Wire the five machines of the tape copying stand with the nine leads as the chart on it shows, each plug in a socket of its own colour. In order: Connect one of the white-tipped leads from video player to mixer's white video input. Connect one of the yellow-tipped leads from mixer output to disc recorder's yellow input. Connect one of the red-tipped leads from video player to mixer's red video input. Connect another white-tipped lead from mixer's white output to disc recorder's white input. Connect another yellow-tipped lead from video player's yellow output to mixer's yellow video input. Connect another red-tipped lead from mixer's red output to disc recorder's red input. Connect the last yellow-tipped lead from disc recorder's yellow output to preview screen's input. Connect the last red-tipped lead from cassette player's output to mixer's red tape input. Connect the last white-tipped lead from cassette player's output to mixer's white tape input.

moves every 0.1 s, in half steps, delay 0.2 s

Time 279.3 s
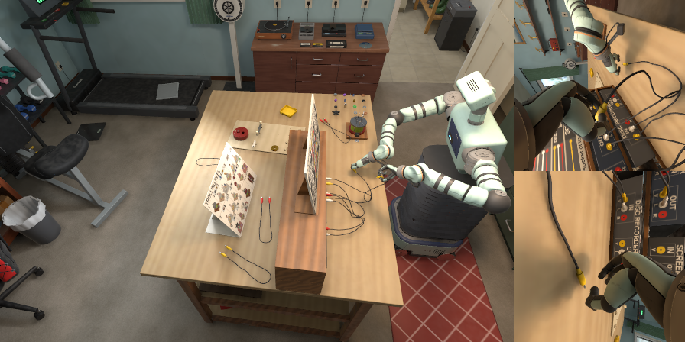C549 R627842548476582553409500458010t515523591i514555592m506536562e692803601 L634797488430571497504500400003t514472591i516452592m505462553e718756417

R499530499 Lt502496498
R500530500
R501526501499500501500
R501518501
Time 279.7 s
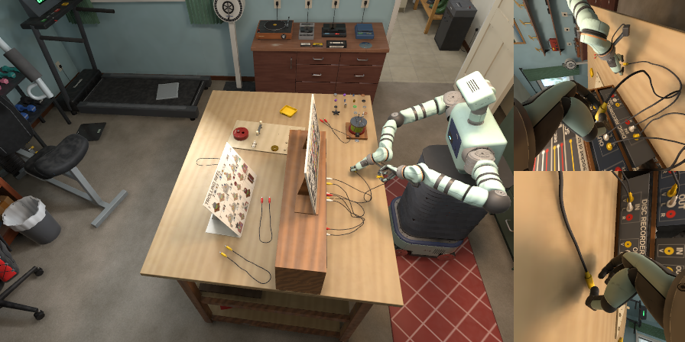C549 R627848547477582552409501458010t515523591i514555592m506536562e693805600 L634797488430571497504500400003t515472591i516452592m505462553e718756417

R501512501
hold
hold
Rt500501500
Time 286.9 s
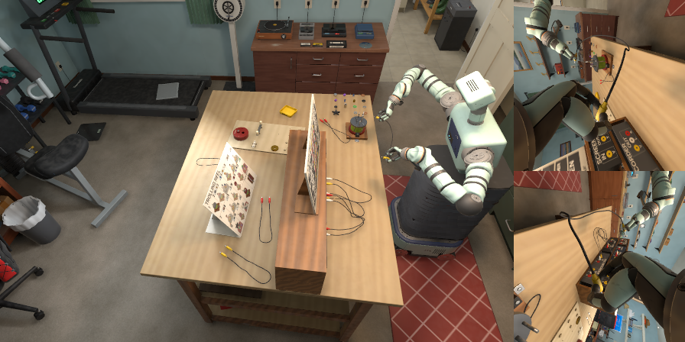C549 R663797598431571511484501401002t515527590i515548592m506538553e741773672 L651797519431571511484500401003t516472591i516452591m505462553e701769423

B510516504
R496502493500500500500 B514523507
B519530510
B523537512
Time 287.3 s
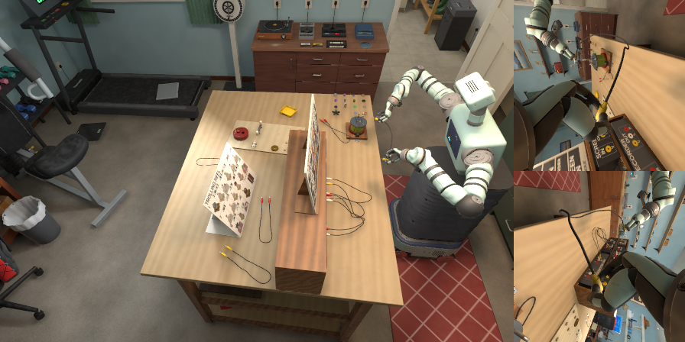C549 R660797593431571510485500401002t515527590i515548592m506538553e737773669 L648797514431571510485500401003t516472591i516452591m505462553e699769419

Lt499496498 B527542513
B530547515
B532551516
B533554517
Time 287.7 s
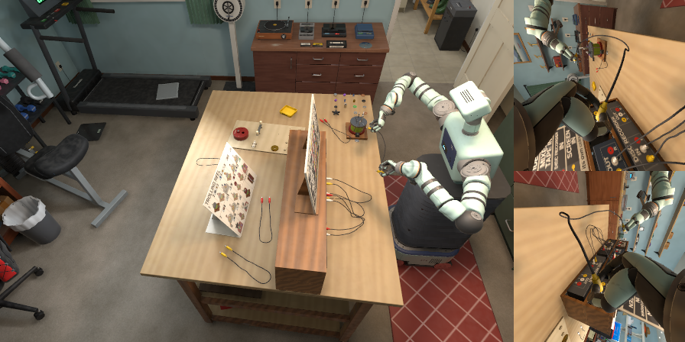C549 R644797573430571508489500401002t515527590i515548592m506538553e720774653 L635797493430571508489500401003t515472591i516452591m505462553e691769403

B535557518
B536558518
B535558518
B534556517
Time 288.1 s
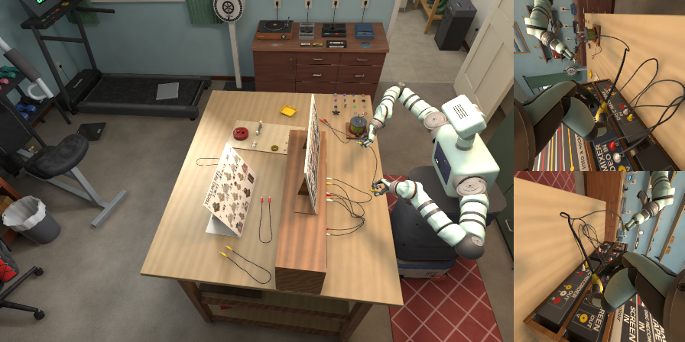C549 R623797543430571504495500400002t515527590i515548592m506538553e696773629 L619797464430571504494500400003t515472590i516452591m505462553e680769377

B534554517
B531551517
B527547516
B525542514
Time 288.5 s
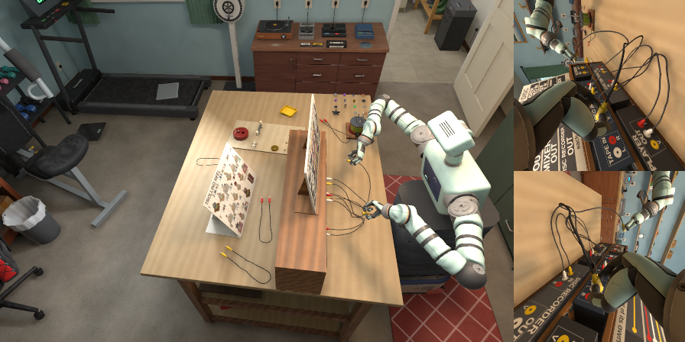C549 R603798513430571500500500400002t515527590i515548592m506538553e672772601 L603798433430572500499500400003t515472590i516452591m505462553e673767348

B522536511
B519529509
B515522506
B510514504
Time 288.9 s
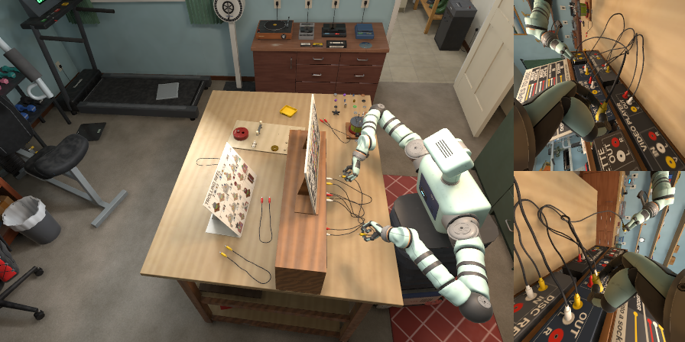C549 R592798489430571498504501400002t515527590i515548592m506538553e659770581 L595798409430572498503500400003t515472590i516452591m505462553e667766327

B505507502
hold
hold
hold
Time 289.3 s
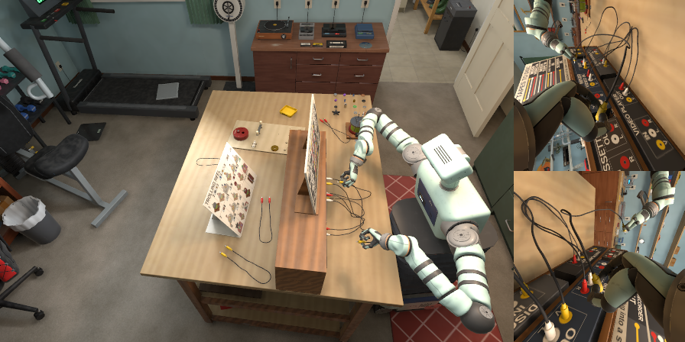C549 R588798482430572497505501400002t515527590i515548592m506538553e653770573 L592798403430572497505500400003t515472590i516452591m505462553e665766319

hold
hold
hold
Rt500504499i501494497
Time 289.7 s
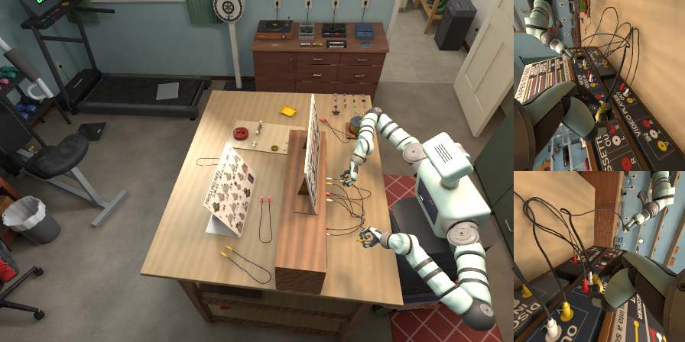C549 R588798483430571497505500400002t515527590i515548592m506538553e653770573 L592797404430571497505500400003t515472590i516452591m505462553e665766319

hold
hold
R506504500500500500500 L504504501500500500500
hold
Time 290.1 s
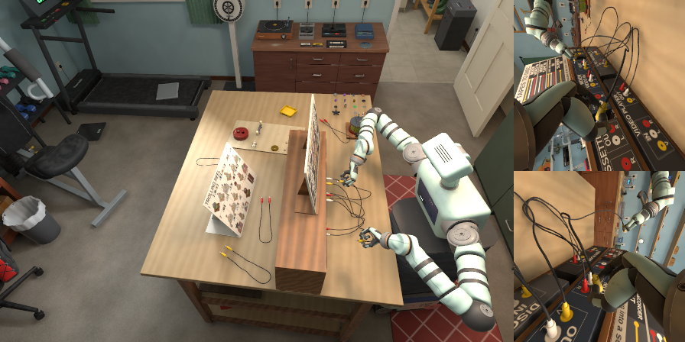C549 R588798483430571497505500400003t515527591i515547592m506538553e653770573 L592797404430571497505500400003t515472590i516452591m505462553e665766319

hold
hold
L506498500
hold
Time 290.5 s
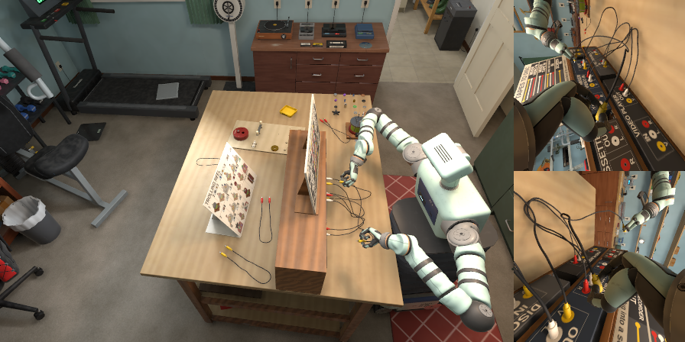C549 R588798483430572497505501400003t515527591i515547592m506538553e653771573 L592798404430572497504500400003t515472590i516452591m505462553e664766319

hold
R503498500 L503500500
R503498494503502500500 L503504503504500499500
R504500484507504496500 L501508504507502496500
